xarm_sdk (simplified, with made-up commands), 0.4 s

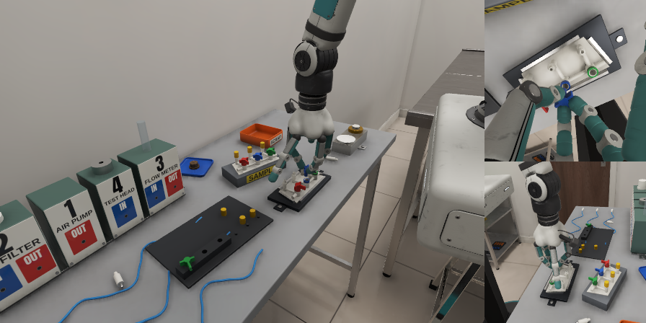R 396 -122 76, 0 1 -100, -100 4 0, 9, tips 0 -15 146, 113 -37 129, 8 8 148, -8 9 148, -113 -37 129. Camera 191 502 452, 47 -74 -49, -86 -51 -5
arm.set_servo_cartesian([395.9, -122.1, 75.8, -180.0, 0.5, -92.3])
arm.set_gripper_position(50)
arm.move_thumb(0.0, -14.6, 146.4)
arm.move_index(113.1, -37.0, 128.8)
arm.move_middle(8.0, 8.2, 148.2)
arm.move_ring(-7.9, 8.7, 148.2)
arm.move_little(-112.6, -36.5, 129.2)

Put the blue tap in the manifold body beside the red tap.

arm.set_servo_cartesian([396.0, -122.2, 74.1, -179.9, 0.0, -97.8])
arm.set_gripper_position(0)
arm.move_thumb(0.0, -10.1, 144.1)
arm.move_index(113.3, -37.1, 129.1)
arm.move_middle(1.5, 3.6, 144.2)
arm.move_ring(-1.3, 3.8, 144.2)
arm.move_little(-112.0, -36.0, 129.7)
